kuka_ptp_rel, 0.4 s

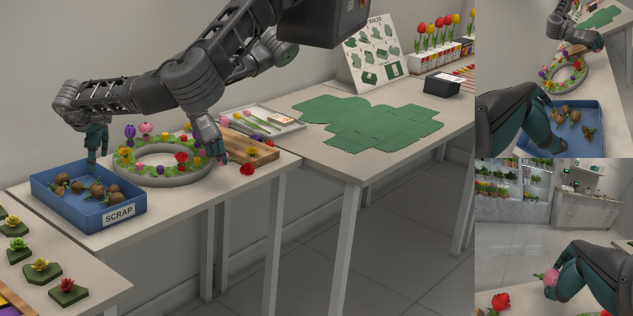R joints 29 6 -74 77 72 -84 -62, 226 78 88, -28 -25 -93, -65 76 -1, 18, tips 15 23 124, 15 68 125, 6 45 63, -10 43 56. L joints -1 65 -19 92 101 -59 -77, 418 399 167, 0 -1 -100, -32 95 -1, 48, tips 15 -4 124, 15 -89 125, 6 -44 74, -10 -40 66. Torso joints 531. Base. Camera -508 1560 866, 38 -82 -43, -90 -44 4

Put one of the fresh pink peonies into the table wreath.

R: PTP_REL {A1 0.66, A2 6.70, A3 2.19, A4 17.79, A5 -5.32, A6 5.02, A7 1.75}
R: GRIP(3.1)
L: PTP_REL {A1 0.07, A2 0.03, A3 0.03, A4 -0.08, A5 0.03, A6 -0.09, A7 -0.05}
L: GRIP(47.6)
